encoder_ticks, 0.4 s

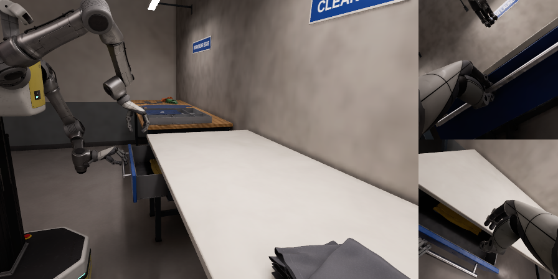R joints 116 43 -125 114 -120 46 -69, 560 -108 953, -5 0 -100, 100 0 -5, 40, tips 14 23 134, 25 79 135, 7 78 136, -12 79 131. L joints 18 22 -83 88 -69 -80 111, 497 19 739, 77 0 -64, -64 0 -77, 0, tips 17 -43 133, 27 -51 133, 6 -50 133, -12 -55 129. Torso joints 731. Base. Camera 484 -1405 1227, 33 91 -24, 94 -33 3
3372,2534,629,3350,686,2567,1258,40,14,23,134,25,79,135,7,78,136,-12,79,131,2257,2300,1109,3049,1263,1137,3311,0,17,-43,133,27,-51,133,6,-50,133,-12,-55,129,731,0,0,2048

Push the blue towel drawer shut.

3372,2534,630,3351,685,2567,1259,40,14,23,134,25,79,135,7,78,136,-11,79,131,2299,2293,1142,3007,1298,1185,3324,1,19,-69,122,22,-40,128,6,-48,131,-12,-55,129,732,0,0,2048
